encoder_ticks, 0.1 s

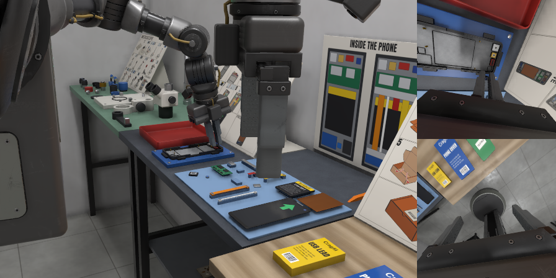R joints 162 5 -146 144 -16 24 -137, 319 -161 1061, 0 0 -100, -31 -95 0, 110. L joints 97 62 -118 88 -57 -3 32, 546 528 829, 23 3 -97, 97 12 23, 9. Torso joints 696. Base. Camera 135 -508 1188, 34 89 -30, 94 -35 1
3892,2110,382,3682,1871,2316,490,110,3149,2756,710,3044,1398,2012,2415,9,696,0,0,2048

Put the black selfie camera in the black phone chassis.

3892,2110,381,3682,1871,2316,490,110,3131,2754,709,3003,1426,2020,2384,9,697,0,0,2048
